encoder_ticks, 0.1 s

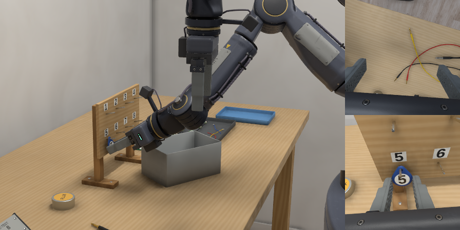R joints -3 49 6 95 -134 39 -53, 685 -175 105, 85 -16 -51, -18 -98 0, 30. L joints -34 24 -5 80 -15 87 32, 440 70 307, 0 0 -100, 0 100 0, 110. Torso joints 520. Camera 305 1139 578, 17 -95 -28, -98 -18 1
2013,2609,2113,3133,527,2489,1444,30,1657,2320,1992,2953,1873,3037,2410,110,520

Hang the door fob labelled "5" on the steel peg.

2012,2609,2113,3133,529,2489,1443,48,1657,2320,1992,2953,1873,3037,2410,110,520
